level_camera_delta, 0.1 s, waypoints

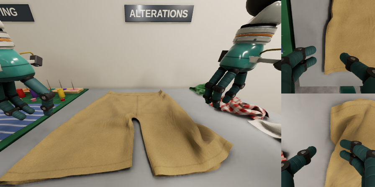R 237 126 249, -8 100 4, -94 -6 -34, 43, tips 0 -31 146, 12 30 147, -12 30 147. L -275 138 208, 4 100 8, 100 -4 0, 44, tips 0 31 146, 12 -30 147, -12 -30 147. Base. Head 0 23. Camera 1002, 0 39 92, 100 0 0

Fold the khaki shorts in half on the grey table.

R499506473498494495501t500499500i500500500m500501500 L499507463499500501500t500500500i500500500m500500500 B500500500 E496500
